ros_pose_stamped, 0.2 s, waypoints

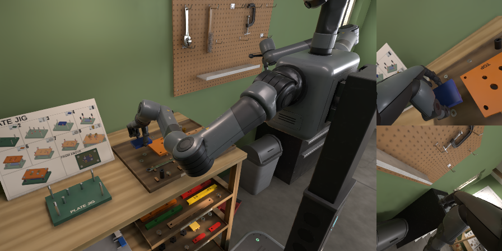R 475 -469 306, -5 -36 -93, 49 -82 29, 96, tips 17 -13 122, 29 106 123, 6 107 125, -18 107 121. L 581 377 103, -1 0 -100, -100 -6 1, 33, tips 17 -11 124, 26 -76 125, 6 -45 63, -14 -42 56. Base. Camera -226 828 687, 64 -59 -49, -67 -74 1
right_pose: {position: {x: 0.4746, y: -0.4695, z: 0.3055}, orientation: {x: 0.951, y: 0.246, z: -0.071, w: 0.171}}
right_gripper: {position: 0.0960}
right_thumb: {thumb_x: 0.0169, thumb_y: -0.0128, thumb_z: 0.1219}
right_index: {index_x: 0.0291, index_y: 0.1060, index_z: 0.1235}
right_middle: {middle_x: 0.0056, middle_y: 0.1070, middle_z: 0.1246}
right_ring: {ring_x: -0.0180, ring_y: 0.1068, ring_z: 0.1211}
left_pose: {position: {x: 0.5807, y: 0.3770, z: 0.1035}, orientation: {x: 0.728, y: -0.685, z: -0.004, w: 0.003}}
left_gripper: {position: 0.0330}
left_thumb: {thumb_x: 0.0167, thumb_y: -0.0111, thumb_z: 0.1236}
left_index: {index_x: 0.0262, index_y: -0.0765, index_z: 0.1251}
left_middle: {middle_x: 0.0056, middle_y: -0.0448, middle_z: 0.0630}
left_ring: {ring_x: -0.0135, ring_y: -0.0424, ring_z: 0.0563}
base: {forward: 0.0000, left: 0.0000, turn_left: 0.000}

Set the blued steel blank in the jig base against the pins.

right_pose: {position: {x: 0.4741, y: -0.4694, z: 0.3055}, orientation: {x: 0.951, y: 0.246, z: -0.073, w: 0.172}}
right_thumb: {thumb_x: 0.0168, thumb_y: -0.0127, thumb_z: 0.1219}
right_index: {index_x: 0.0291, index_y: 0.1059, index_z: 0.1235}
left_pose: {position: {x: 0.5598, y: 0.4771, z: 0.1115}, orientation: {x: 0.729, y: -0.684, z: -0.003, w: 0.005}}
left_gripper: {position: 0.0177}
left_thumb: {thumb_x: 0.0210, thumb_y: -0.0386, thumb_z: 0.1186}
left_index: {index_x: 0.0242, index_y: -0.0496, index_z: 0.1178}
left_middle: {middle_x: 0.0056, middle_y: -0.0448, middle_z: 0.0629}
left_ring: {ring_x: -0.0134, ring_y: -0.0425, ring_z: 0.0562}
base: {forward: 0.0004, left: 0.0000, turn_left: 0.000}
